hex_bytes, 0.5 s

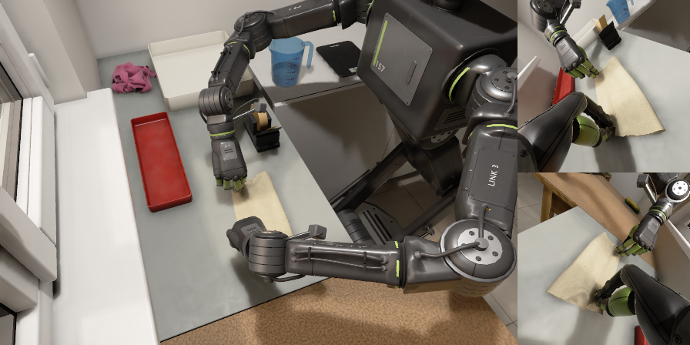R -49 719 556, -1 100 1, 30 1 -95, 0, tips 15 41 125, 24 46 124, 8 47 125, -10 40 61, -21 40 55. L -2 719 375, 0 100 2, 37 1 -93, 0, tips 15 -38 125, 24 -49 125, 6 -50 125, -10 -41 58, -22 -41 52. Base. Camera 743, 1 77 64, 100 -1 0

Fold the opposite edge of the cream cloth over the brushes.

83B7FB77C800800800FF37ED71F86582688183180388F8387F580C7F27F57FD7FC83480777A800800800FE98008008008008008008008008008017F87EE800800800800800800
